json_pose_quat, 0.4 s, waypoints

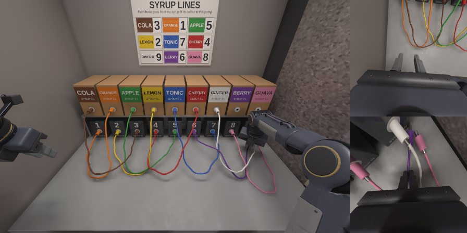R 580 -387 15, 26 -18 -95, -57 -82 0, 5. L 342 387 218, 43 0 -90, 0 -100 0, 30. Base. Head 0 31. Camera 62 0 515, 86 0 -52, 0 -100 0
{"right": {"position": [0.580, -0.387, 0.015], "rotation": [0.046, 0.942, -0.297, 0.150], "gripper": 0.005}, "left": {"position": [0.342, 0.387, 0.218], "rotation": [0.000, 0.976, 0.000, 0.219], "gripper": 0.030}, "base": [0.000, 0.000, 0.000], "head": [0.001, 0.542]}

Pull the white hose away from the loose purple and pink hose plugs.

{"right": {"position": [0.567, -0.373, 0.017], "rotation": [0.045, 0.945, -0.288, 0.150], "gripper": 0.000}, "left": {"position": [0.342, 0.387, 0.217]}, "head": [0.000, 0.544]}
